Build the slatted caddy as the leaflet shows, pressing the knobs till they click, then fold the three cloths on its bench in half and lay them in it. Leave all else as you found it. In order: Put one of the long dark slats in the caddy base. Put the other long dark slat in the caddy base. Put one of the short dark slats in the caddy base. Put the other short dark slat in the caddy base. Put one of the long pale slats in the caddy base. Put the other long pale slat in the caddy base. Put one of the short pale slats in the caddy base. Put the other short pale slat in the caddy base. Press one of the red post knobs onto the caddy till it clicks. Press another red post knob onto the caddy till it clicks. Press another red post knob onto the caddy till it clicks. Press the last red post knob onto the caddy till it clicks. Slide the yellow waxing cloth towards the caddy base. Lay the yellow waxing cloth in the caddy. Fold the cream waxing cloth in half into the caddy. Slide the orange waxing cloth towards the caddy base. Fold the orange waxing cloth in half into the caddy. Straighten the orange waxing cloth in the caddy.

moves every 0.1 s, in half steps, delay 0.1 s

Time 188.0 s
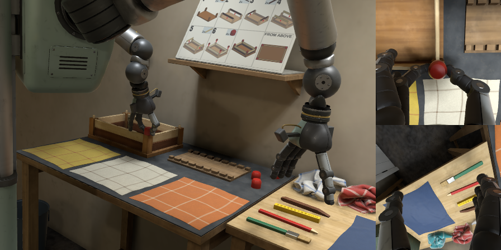C513 R573574456500600500453500588126t500425645i523574647m500574647r477574647e536457409 L473590602521594528575503434022t500520643i523423645m500480646r477422645e411487628

hold
L496516499
hold
hold
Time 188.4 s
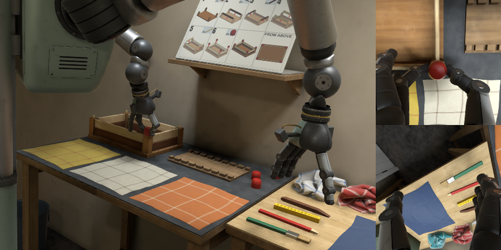C513 R573575456500600500453500588126t500425645i523574647m500574647r477574647e536457409 L473590602521594528575503434022t500519643i523423645m500480646r477422645e411488628

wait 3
L496510499
L496508499
L496504499
L496502499
L496500499
L496496499
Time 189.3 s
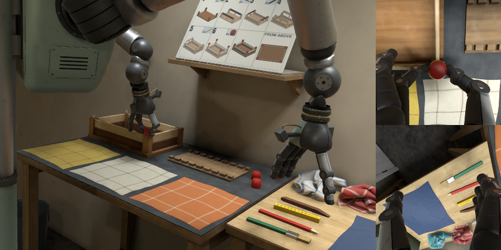C513 R574575456500600500453500588126t500425645i523574647m500574647r477574647e536457409 L473590602521594527575503434022t500520643i523423645m500480646r477422645e411488628

hold
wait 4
Lt500484494m500526489
L498500500t500499500m500501500
Lt500501500m500499500
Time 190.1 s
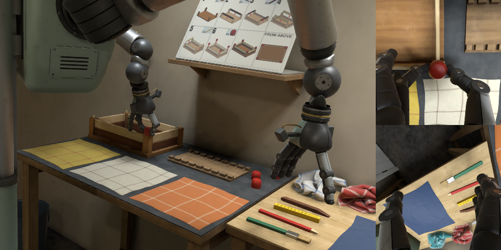C513 R574574456500600500453500588126t500425645i523574647m500574647r477574647e536457409 L473590602521594527575503434023t500521643i523423645m500480646r477422645e411487628

hold
Lt500500499
Lt500501500m500500499
Lt500504500i500498499m500496500r500498499
Lt500510501i500488494m500491500r500487493
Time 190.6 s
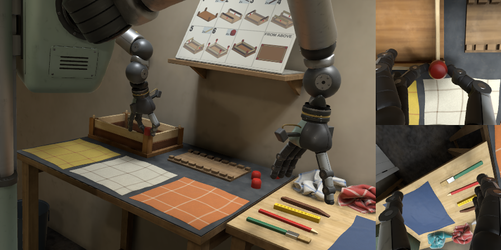C513 R573574456500600500453500588126t500425645i523574647m500574647r477574647e536457409 L473590602521594527575503434027t500523644i523423645m500478646r477422645e411488628

Lt500512501i500486492r500485491
Lt500507501i500483490r500486492
L498496498i500485490m500498500r500488491
L497478497i500489492r500490492
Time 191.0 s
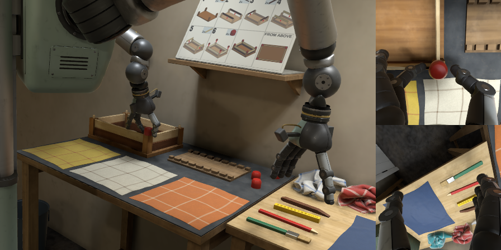C513 R573574456500600500453500588126t500425645i523574647m500574647r477574647e536457409 L473590602521594527575503434045t500533645i523407637m500469646r477407637e411487628

L497458497t500499500i500493495r500493494
L497456495r500495496
L502462490500502500500i500498498
L515476479502506502500
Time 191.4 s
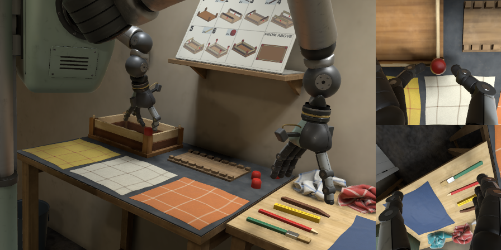C513 R573574456500600500453500588126t500425645i523574647m500574647r477574647e536457409 L473582602521594527575502434045t500532645i523398630m500469646r477398629e409484628

L532490468503508503500i500498498e570482491
L551494458504508501500i500497497e596482483
L561496450502506500500e602484476
L566496445502508500500e611472464
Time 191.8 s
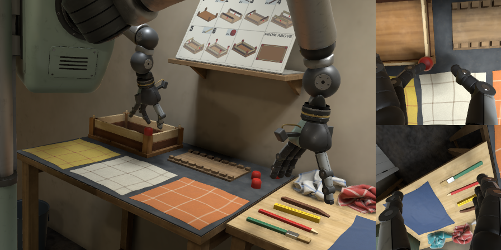C513 R573574457500600500453500588126t500425645i523574647m500574647r477574647e536457409 L479580596521594528571504430045t500532645i523400631m500469646r477397629e422481626

L565496447502508500500e607470455
L561498450502508500500e587486458
L555500455502508500500
L554500461502508500500
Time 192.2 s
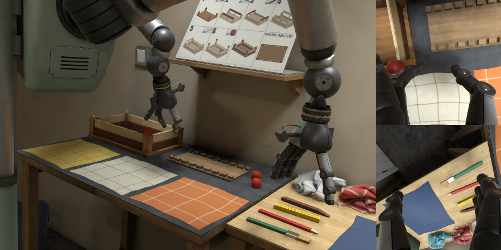C513 R574575456500600500453500588126t500425645i523574647m500574647r477574647e536457409 L494580584522593528567506426045t500532645i523400631m500469646r477397629e444476618

L556502461502508500500
L555502463502508500500e560482452
L555502463502508500500e559478448
L557502466502508500500e549496456
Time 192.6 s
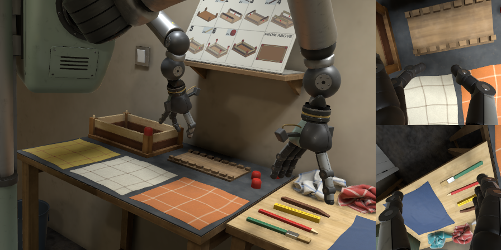C513 R574575456500600500453500588126t500425645i523574647m500574647r477574647e536457409 L508581574523593528562508422045t500532645i523400631m500469646r477397629e461474605

L557506464502508500500e547508457
L557508466502508500500
L559506468502508500500
L559506468502508500500
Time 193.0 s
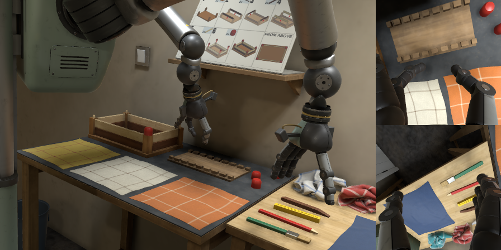C513 R574575456500600500453500588126t500425645i523574647m500574647r477574647e536457409 L522582566524593528557510419045t500532645i523400631m500469646r477397629e471475596

L559508468502508500500
L559510468502508500500
L556510470502508500500
L556510472502508500500
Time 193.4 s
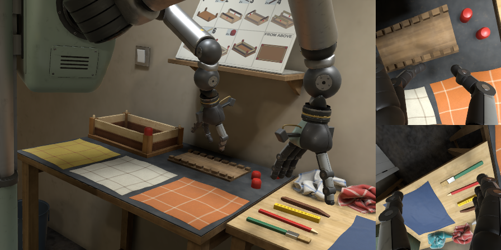C513 R574575456500600500453500588126t500425645i523574647m500574647r477574647e536457409 L536585559524593528552512415045t500532645i523400631m500469646r477397629e479479585

L555512474502508500500
L555512474502508498500e525528454
L553514473502508498500
L552520477502508500500
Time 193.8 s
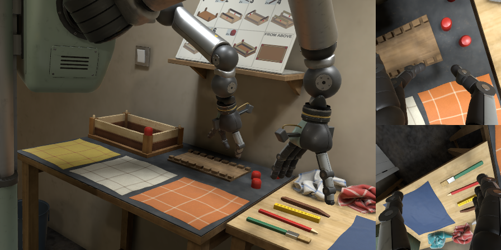C513 R574575456500600500453500588126t500425645i523574647m500574647r477574647e536457409 L548588553525593528547514413045t500532645i523400631m500469646r477397629e484484575

L552526479502506500500
L547528482500506500500
L542526485500506498500e512540456
L533522489e508544463
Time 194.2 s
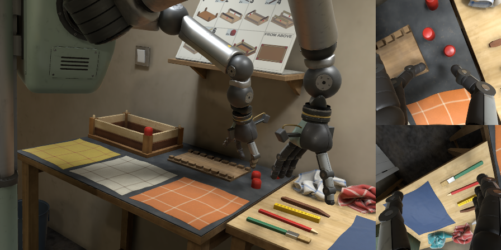C513 R574575456500600500453500588126t500425645i523574647m500574647r477574647e535457409 L560594548526593528542515411045t500532645i523400631m500469646r477397629e488491563

L520516492500502498500e507536471
L509508498500502500500
hold
hold
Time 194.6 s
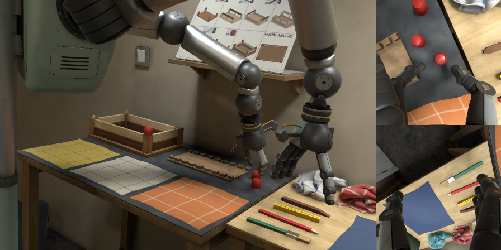C513 R574575456500600500453500588126t500425645i523574647m500574647r477574647e536457409 L565597547526592528541516410045t500532645i523400631m500469646r477397629e489496560

hold
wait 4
L495496503
hold
L496498501
